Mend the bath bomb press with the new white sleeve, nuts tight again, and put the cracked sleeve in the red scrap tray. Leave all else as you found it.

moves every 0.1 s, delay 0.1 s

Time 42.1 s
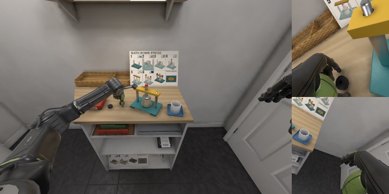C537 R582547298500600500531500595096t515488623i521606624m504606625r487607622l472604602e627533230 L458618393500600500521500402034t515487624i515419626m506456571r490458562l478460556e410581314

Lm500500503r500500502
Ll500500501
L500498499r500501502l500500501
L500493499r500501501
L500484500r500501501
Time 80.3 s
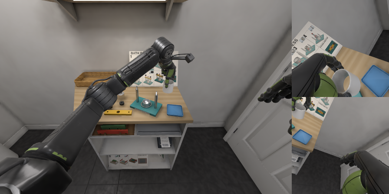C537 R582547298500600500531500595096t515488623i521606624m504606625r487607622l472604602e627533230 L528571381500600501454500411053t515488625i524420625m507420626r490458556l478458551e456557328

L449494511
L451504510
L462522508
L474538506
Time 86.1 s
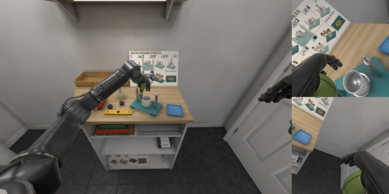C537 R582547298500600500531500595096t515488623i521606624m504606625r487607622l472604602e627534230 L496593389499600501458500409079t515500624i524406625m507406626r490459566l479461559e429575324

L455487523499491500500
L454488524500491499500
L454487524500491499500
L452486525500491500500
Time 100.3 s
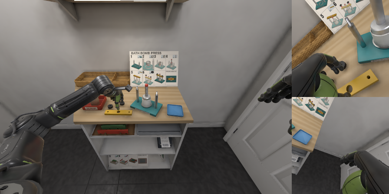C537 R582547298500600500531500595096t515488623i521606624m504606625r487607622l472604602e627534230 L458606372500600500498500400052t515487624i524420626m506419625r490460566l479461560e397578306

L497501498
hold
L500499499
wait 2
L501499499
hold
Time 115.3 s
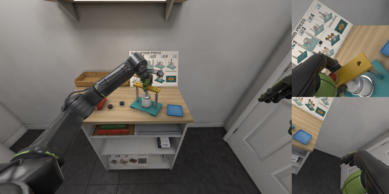C537 R582547298500600500531500595096t515488623i521606624m504606625r487607622l472604602e627534230 L500586386489599507457502409015t514469623i524438625m506439624r490457556l478459551e434569326

L500498498496500503500
L500497498495500503500
L500497499495500503500t502485496i498511497m500506499
L500498499495500502500
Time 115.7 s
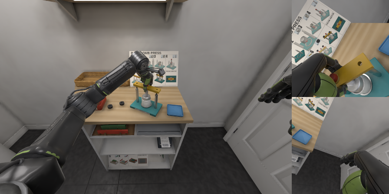C537 R582547298500600500531500595096t515488623i521606624m504606625r487607622l472604602e627534230 L500586386486599501458495410013t515468623i524438625m506440624r490457556l478459551e436568327

L500498498496499502500
L499498498
hold
hold
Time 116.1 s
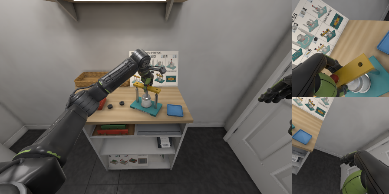C537 R582547298500600500531500595096t515488623i521606624m504606625r487607622l472604602e627534230 L500586385483599497459490410015t515469624i525438625m506440625r490457556l478459551e439566327

L499499499
L499500500
hold
hold
Lt503482494i497512496m500506497
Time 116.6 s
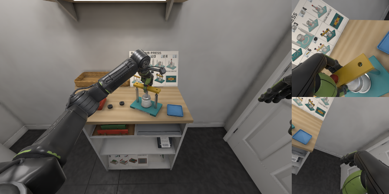C537 R582547298500600500531500595096t515488623i521606624m504606625r487607622l472604602e627534230 L500587386483599497459490410015t515469624i525438625m506440625r490457556l478459551e439566327

hold
L499499499t502486496i498509497m500504498
Lt500495499i500503499m500501500
Lt500501500i501499500m500499500
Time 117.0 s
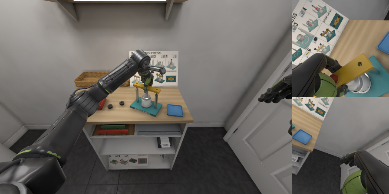C537 R582547298500600500531500595096t515488623i521606624m504606625r487607622l472604602e627534230 L500587386483599497459490410016t515469624i524438625m506439625r490457556l478459551e439566327

Lt500503500i500497500m500497500
Lt500505500i500495500m500495500
L500498499t500516500i501483500m500481500r500502504l500501501
Lt501518500i499483500m500481500r500501503l500502505
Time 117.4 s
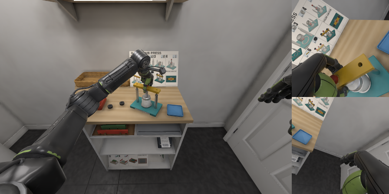C537 R582547298500600500531500595096t515488623i521606624m504606625r487607622l472604602e627534230 L500587386483599496459490410026t514475624i525433625m506434625r490457556l478459551e439566328

Lt501511500i499489500m500488500r500502507l500501504
Lt500503500r500501504l500501503
Lr500500504l500500502
Lt500499500r500500502
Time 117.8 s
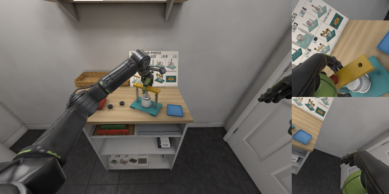C537 R582547298500600500531500595096t515488623i521606624m504606625r487607622l472604602e627534230 L500586386483599496459490410055t515488624i524419625m506419625r490459562l478460556e439566328

Lr500500502l501500502
Lr500500502
Lr500500502l501500502
Lr500501501
L498497500500501498500r500501501l500500501
L498495500501503496500
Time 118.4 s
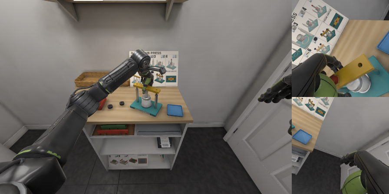C537 R582547298500600500531500595096t515488623i521606624m504606625r487607622l472604602e627534230 L500586386484599496458490410054t515488624i524419625m506419625r490459566l479461559e439566328

L498493500501503494500
L498493500501503493500
L498492500501503493500
L498492500501503494500
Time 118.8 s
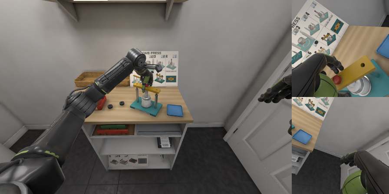C537 R582547298500600500531500595096t515488623i521606624m504606625r487607622l472604602e627534230 L500584386492600498454495412054t515488624i524419625m506419625r490460566l479461559e436567327

L498493500501503494500
L499495500501502495500
L499496500501501497500
hold
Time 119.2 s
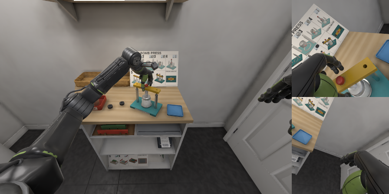C537 R582547298500600500531500595096t515488623i521606624m504606625r487607622l472604602e627534230 L500582387500600500450500413054t515488624i524419625m506419625r490460566l479461559e433568326

hold
hold
Lt500488500i500512500m500512500
L500500499
Lt500489500i500513500m500512500
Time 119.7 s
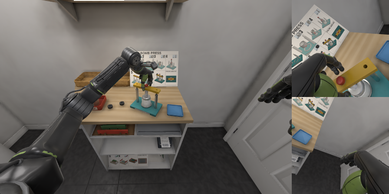C537 R582547298500600500531500595096t515488623i521606624m504606625r487607622l472604602e627534230 L500582387500600500450500413041t515482625i524425626m506425625r490460566l479461559e433569326

L499500499t500490500i500513500m500512500
Lt500499499i499501499m500500499
Lt501491497i498502498m500501498r500500498l500500498
Lt502482495i498505497m500504497r500500497
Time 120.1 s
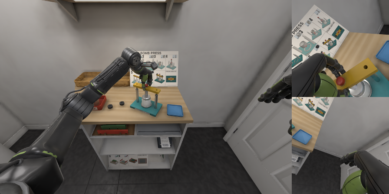C537 R582547298500600500531500595096t515488623i521606624m504606625r487607622l472604602e627534230 L500582387500600500450500413031t515479625i524432626m506432625r490460566l479461559e433569326

Lt502481495i499508498m500507497r500500497l501500497
Lt502481495i499511497m500509497r500500497
L500498499r500500497l501499498
Lr500500497l501499498
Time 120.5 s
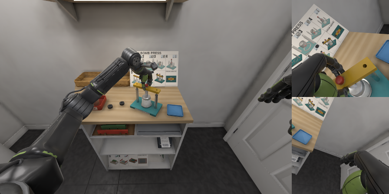C537 R582547298500600500531500595096t515488623i521606624m504606625r487607622l472604602e627534230 L500582387500600500450500413029t515476624i524432625m506432625r490460562l479461556e433569326

Li499510498r500500497l500500498
Ll500500498
Lt501481495r500499497l500500498
L500497499500499500500
L499497498500497499500l500499498
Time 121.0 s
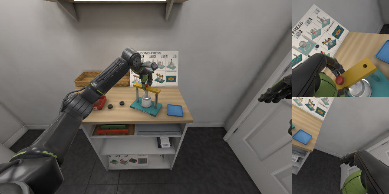C537 R582547298500600500531500595096t515488623i521606624m504606625r487607622l472604602e627534230 L500582387500600500450500413029t515476624i524432625m506432625r490460559l479460553e433569326

L499497498500497499500
Lr499499499
hold
hold
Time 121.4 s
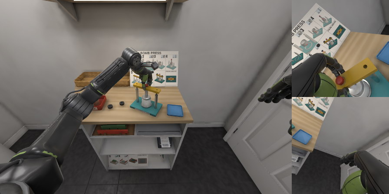C537 R582547298500600500531500595096t515488623i521606624m504606625r487607622l472604602e627534230 L500582387501600500453500412029t515476624i524432625m506432625r490459557l478459551e433569326

L498498499500499499500r500498499l500499500
L498498499499499498500
L498499499
L499500500
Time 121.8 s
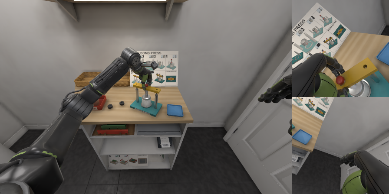C537 R582547298500600500531500595096t515488623i521606624m504606625r487607622l472604602e627534230 L500582387503600499454500411029t515476624i524432625m506432625r490457556l478458551e432569326

L499501500
hold
L499500499
L499500499
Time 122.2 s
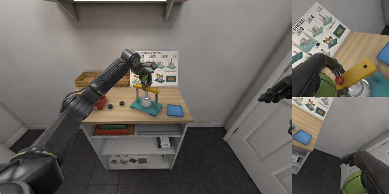C537 R582547298500600500531500595096t515488623i521606624m504606625r487607622l472604602e627534230 L500583387503600499454500411029t515476624i524432625m506432625r490457556l478458551e432570326

hold
hold
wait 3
L499497499
hold
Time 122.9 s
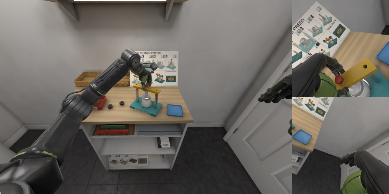C537 R582547298500600500531500595096t515488623i521606624m504606625r487607622l472604602e627534230 L500583387503600499454500411029t515476624i524432625m506432625r490457556l478458551e432570326

hold
hold
L500502499
L500506499
L500507499
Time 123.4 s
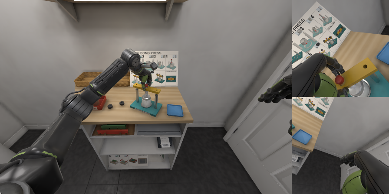C537 R582547298500600500531500595096t515488623i521606624m504606625r487607622l472604602e627534230 L500583387503600499454500411029t515476624i524432625m506432625r490457556l478458551e432570326

L499506499
L499505499
L499504499
L500502499
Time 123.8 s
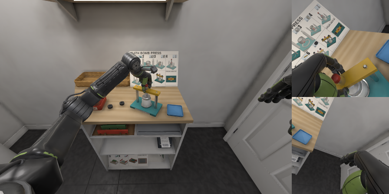C537 R582547298500600500531500595096t515488623i521606624m504606625r487607622l472604602e627534230 L500587387503600499454500411029t515476624i524432625m506432625r490457556l478458551e432572325

L500501499
hold
hold
Lt501486497i499507498m499507498
Lt500495499i500503499m500502499
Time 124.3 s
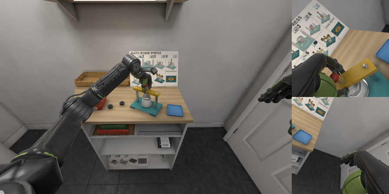C537 R582547298500600500531500595096t515488623i521606624m504606625r487607622l472604602e627534230 L500588387503600499454500411029t515476624i524432625m506432625r490457556l478458551e432573325

Lt500501500i500499500m500499500
Lt500503500i500497500m500497500
Lt500505500i500495500m500495500
Lt500511500i500488500m500489500r500502503l501502503
Lt500508500i500491500m500491500r500501503l500501503
Lt500504500r500502506l500501504
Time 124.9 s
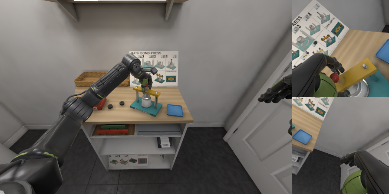C537 R582547298500600500531500595096t515488623i521606624m504606625r487607622l472604602e627534230 L500588387503600499454500411047t515485624i524422625m506423625r490458558l478459553e432573325

Lr500501504l500501502
Lr500500502l500500502
Lr500500502l501501504
L499498499r500500502l501501503
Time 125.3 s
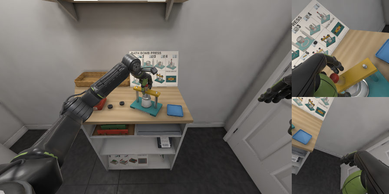C537 R582547298500600500531500595096t515488623i521606624m504606625r487607622l472604602e627534230 L500588387503600499454500411052t514487624i524420625m506420625r490459562l478460556e432573325

L499496499r500500502l501501503
L499487499r500500502
L497479499500499500500
L488473501500495500500r500501501
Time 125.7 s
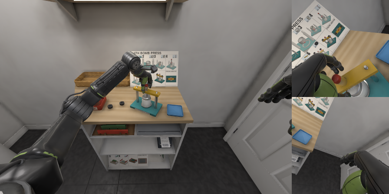C537 R582547298500600500531500595096t515488623i521606624m504606625r487607622l472604602e627534230 L500584387503600499454500411052t514487624i524420625m506420625r490459565l479461559e432571326

L477474502500491500500r500501501
L467486503500487500500e484491498
L462501504500483501500e479498495
L457510506500482501500
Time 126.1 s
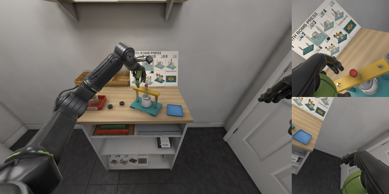C537 R582547298500600500531500595096t515488623i521606624m504606625r487607622l472604602e627534230 L489577388503600499468500405052t514487624i524420625m506420625r490460566l479461560e428567326

L454512507500482501500
L457512507500481501500
L462516506500481501500
L466524505500484501500
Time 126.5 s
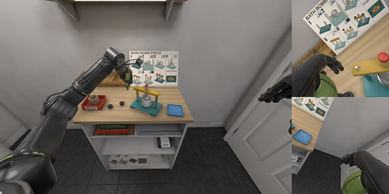C537 R582547298500600500531500595096t515488623i521606624m504606625r487607622l472604602e627534230 L471582392502600500496500400052t514487624i524420625m506420625r490460566l479461560e419569322

L469533504500487501500
L476541502500489501500
L484545501500491501500
L492538499500493501500
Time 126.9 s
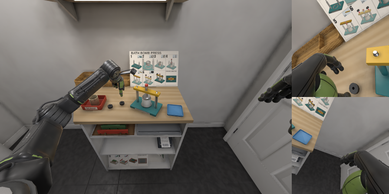C537 R582547298500600500531500595096t515488623i521606624m504606625r487607622l472604602e627534230 L459598393500600500515500401052t514487624i524420625m506420625r490460566l479461560e412575318

L498526498500495500500e498508496
L501512499
L500503499
hold
